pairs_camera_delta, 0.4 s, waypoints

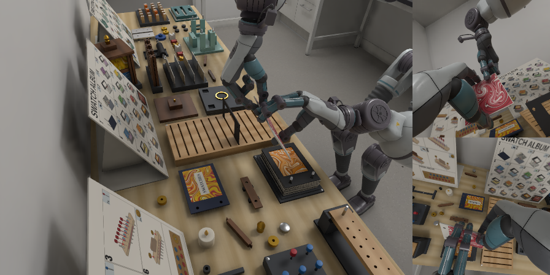R 130 -88 729, 54 73 43, -84 41 35, 0, tips 22 47 153, 25 70 154, 9 56 79. L 162 -28 728, -86 46 22, 47 54 69, 98, tips 21 2 154, 30 -116 155, 6 -116 154. Base. Camera 650, -1 -74 -67

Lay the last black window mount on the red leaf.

R: position x=-26 y=-30 z=+31 rotation rx=-1.9 ry=-4.8 rz=+5.3 grip=+1 thumb thumb_x=+0 thumb_y=-1 thumb_z=+0 index index_x=+0 index_y=+0 index_z=+1 middle middle_x=+0 middle_y=+0 middle_z=+3 | L: position x=+20 y=+21 z=+15 rotation rx=+2.7 ry=+6.1 rz=-7.5 grip=-15 thumb thumb_x=+1 thumb_y=-17 thumb_z=+2 index index_x=+0 index_y=+12 index_z=+1 middle middle_x=+0 middle_y=+5 middle_z=+0 | base forward=+0 left=+0 turn_left=+0.0
